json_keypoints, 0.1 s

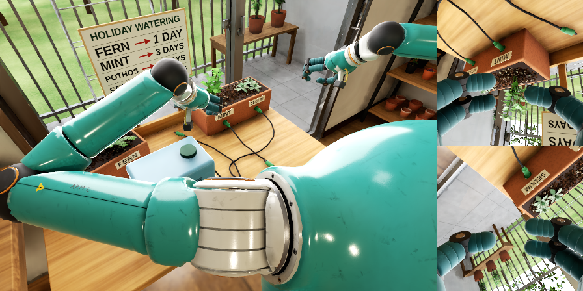R 519 -179 223, 63 24 -74, 18 88 44, 26, tips 0 -22 130, 12 22 131, -12 21 131. L 475 193 213, 56 -34 -76, 44 90 -8, 26, tips 0 22 130, 12 -21 131, -12 -21 130. Base. Camera -88 285 616, 70 -17 -70, -26 -97 -2
{"right": {"points": [443.5, -207.5, 311.1, 515.2, -199.5, 212.4, 523.5, -158.5, 232.7], "thumb": [0.0, -22.2, 129.6], "index": [11.5, 21.5, 131.0], "middle": [-11.5, 21.1, 130.9]}, "left": {"points": [408.2, 233.0, 304.1, 485.3, 213.2, 211.5, 465.1, 171.9, 215.0], "thumb": [0.0, 22.0, 129.8], "index": [11.5, -21.4, 130.8], "middle": [-11.5, -20.9, 130.3]}, "base": [0.0, 0.0, 0.000]}

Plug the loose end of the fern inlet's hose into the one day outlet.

{"right": {"points": [443.7, -207.3, 311.1, 515.4, -199.2, 212.4, 523.7, -158.3, 232.7], "thumb": [0.0, -22.1, 129.6], "index": [11.5, 22.1, 130.9], "middle": [-11.5, 21.5, 131.1]}, "left": {"points": [441.4, 238.8, 279.4, 510.9, 230.9, 179.2, 500.6, 186.4, 186.2], "thumb": [0.0, 22.3, 129.8], "index": [11.5, -21.5, 130.7], "middle": [-11.5, -21.4, 130.5]}}
